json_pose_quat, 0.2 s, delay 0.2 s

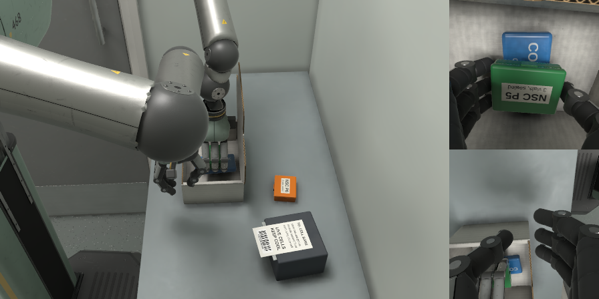R 362 -15 140, 0 0 -100, -100 -9 0, 23, tips 0 -22 145, 23 19 146, 0 19 146, -23 19 146. L 424 158 48, -1 0 -100, -9 100 0, 69, tips 0 47 145, 23 -40 147, 0 -40 147, -23 -40 146. Base. Camera 508 -710 932, -5 71 -70, 100 5 -2
{"right": {"position": [0.362, -0.015, 0.140], "rotation": [0.003, -0.737, 0.676, 0.000], "gripper": 0.023, "thumb": [0.000, -0.022, 0.145], "index": [0.023, 0.019, 0.146], "middle": [0.000, 0.019, 0.146], "ring": [-0.023, 0.019, 0.146]}, "left": {"position": [0.424, 0.158, 0.048], "rotation": [0.007, 0.044, -0.999, -0.001], "gripper": 0.069, "thumb": [0.000, 0.047, 0.145], "index": [0.023, -0.040, 0.147], "middle": [0.000, -0.040, 0.147], "ring": [-0.023, -0.040, 0.146]}, "base": [0.000, 0.000, 0.000]}

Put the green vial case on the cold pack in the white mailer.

{"right": {"gripper": 0.024, "thumb": [0.000, -0.021, 0.145], "index": [0.023, 0.020, 0.146], "middle": [0.000, 0.020, 0.146], "ring": [-0.023, 0.020, 0.146]}, "left": {"position": [0.422, 0.160, 0.056], "rotation": [0.007, 0.033, -0.999, -0.001], "gripper": 0.088, "thumb": [0.000, 0.056, 0.145], "index": [0.023, -0.052, 0.147], "middle": [0.000, -0.051, 0.147], "ring": [-0.023, -0.052, 0.147]}}
